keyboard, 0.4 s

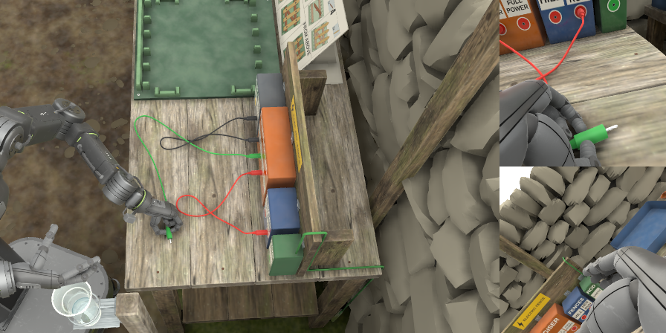R -273 984 332, 53 14 84, 80 23 -55, 81, tips 13 -10 103, 18 89 104, 3 90 105, -11 90 102, -24 88 86. L -143 1435 525, 14 87 -48, -96 0 -28, 3, tips 15 -27 90, 16 -48 92, 6 -37 60, -8 -34 53, -18 -33 49. Base. Camera 1436, 5 89 46, 100 -6 0

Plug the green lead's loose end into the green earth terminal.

L> d19 r34 s10 k7 q6 j7 x3 thumb -1 4 4 index -1 -2 5 middle 0 0 -3 ring 0 0 -1 little 1 -1 -2
